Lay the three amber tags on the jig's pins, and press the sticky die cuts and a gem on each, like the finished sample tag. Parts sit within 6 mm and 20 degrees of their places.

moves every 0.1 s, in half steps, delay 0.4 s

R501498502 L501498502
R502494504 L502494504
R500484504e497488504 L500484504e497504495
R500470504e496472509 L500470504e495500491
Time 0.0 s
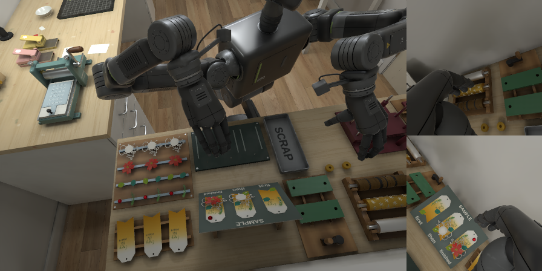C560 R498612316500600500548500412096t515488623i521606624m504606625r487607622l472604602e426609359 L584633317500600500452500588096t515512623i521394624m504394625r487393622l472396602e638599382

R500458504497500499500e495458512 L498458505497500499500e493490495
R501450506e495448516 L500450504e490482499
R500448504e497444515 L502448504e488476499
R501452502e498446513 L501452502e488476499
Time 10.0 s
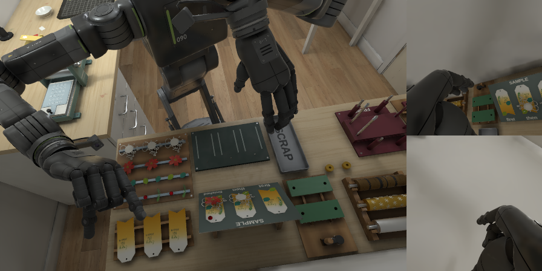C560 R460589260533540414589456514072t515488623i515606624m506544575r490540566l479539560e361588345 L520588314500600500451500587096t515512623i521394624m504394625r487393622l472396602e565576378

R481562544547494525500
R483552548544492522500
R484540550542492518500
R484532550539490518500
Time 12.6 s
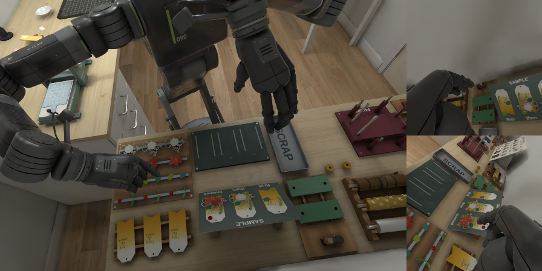C560 R447627292500600500599500511072t515488623i515606624m506544575r490540566l479539560e368585338 L520589314500600500451500587096t515512623i521394624m504394625r487393622l472396602e565575378

R541532449500500500500t500510500i500489500 L559496543e559474550
R539546450t500511500i500488500 L569496552e566468564
R534560457t500511500i500495500 L576496557e569464578
R528568464t500504500i500495500 L580498559e566462589
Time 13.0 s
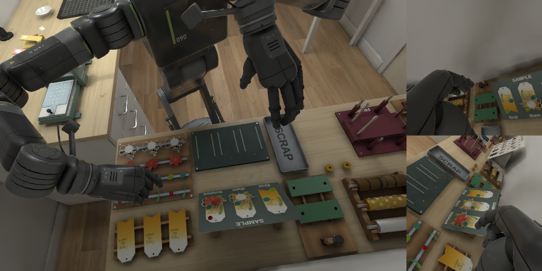C560 R452628285500600500599500511055t515499625i515593626m506544575r490540566l479539560e372585333 L524589317500600500451500587096t515512623i521394624m504394625r487393622l472396602e570574380

R522574473t500503500 L583498562e561480588
R516578480i500496500 L584496564
R512580484t501517497i501483497m500500498r500501498l500500498e528526485 L586498563
R509580488t500502500i499500500m500499500r500501500l499500500e526526488 L584498559
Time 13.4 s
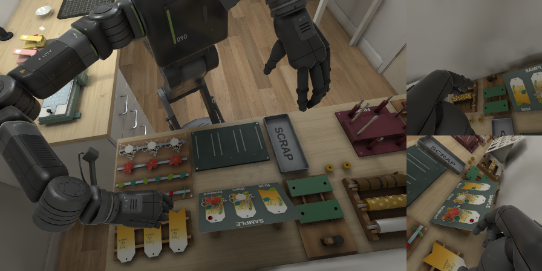C560 R460640274500600501599500512035t515512625i515581625m506544575r490540566l479539560e383586324 L539589327500600500451500587096t515512623i521394624m504394625r487393622l472396602e584568394

R508576493l500500501e524530489 L579498558
R505570497m500500501r500500501l500500501e522532490 L571498552
R502562499i500503500e516530496 L561500546
R502550499e516524496 L550496539
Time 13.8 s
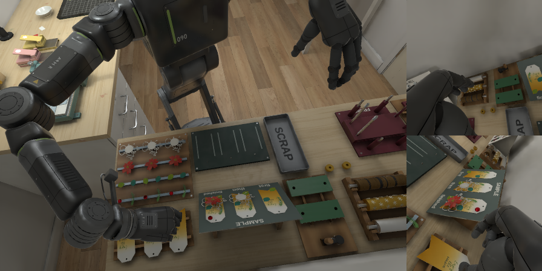C560 R463657269500600500599500512021t516521624i516570624m506544574r490540565l479539559e390591320 L557589340500600500451500587096t515512623i521394624m504394625r487393622l472396602e596567413

R500538500t500499500 L536496528
R499528503 L523498517
R499514503 L510500510
hold
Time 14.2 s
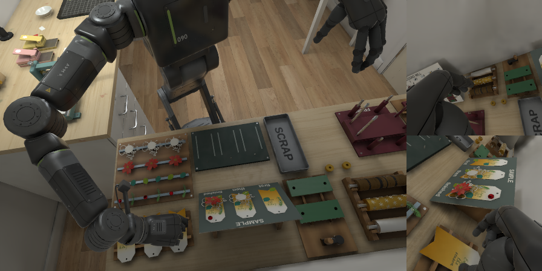C560 R464671268500600500599500512031t515516625i515579625m506543574r490540566l479539560e395598318 L571589350500600500451500587096t515512623i521394624m504394625r487393622l472396602e603572428

L499498503
hold
hold
hold
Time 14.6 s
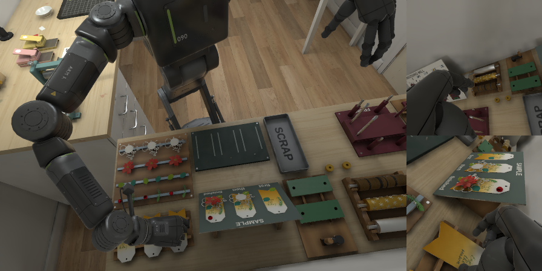C560 R464677268500600500599500512031t515515625i515579625m506544575r490540566l479539560e396601318 L576589353500600500451500587096t515512623i521394624m504394625r487393622l472396602e604573434

R501498502
L500496504
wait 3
R499500503
R499504503
R499508503
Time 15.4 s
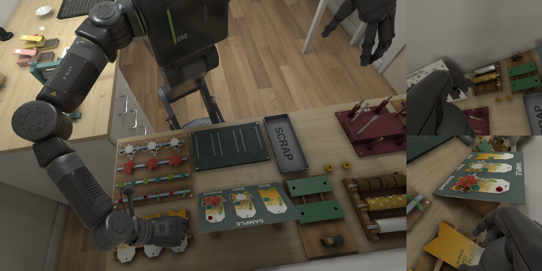C560 R464677268500600500599500512031t515515625i515579625m506544575r490540566l479539560e396601318 L576588353500600500451500587096t515512623i521394624m504394625r487393622l472396602e604573434

R501508502500498500500
R501508502
R501510502
R499510503
R499510503
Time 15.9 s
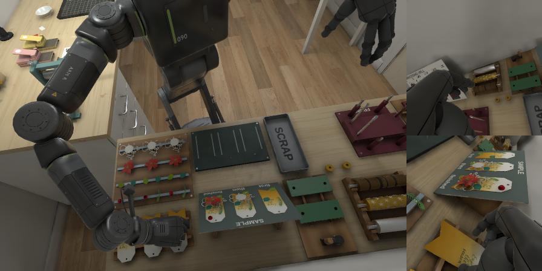C560 R464678268500600500599500512031t515515625i515579625m506544575r490540566l479539560e397601318 L576588353500600500451500587096t515512623i521394624m504394625r487393622l472396602e604573434

R501508502
R501508502
R501508502
R499510503
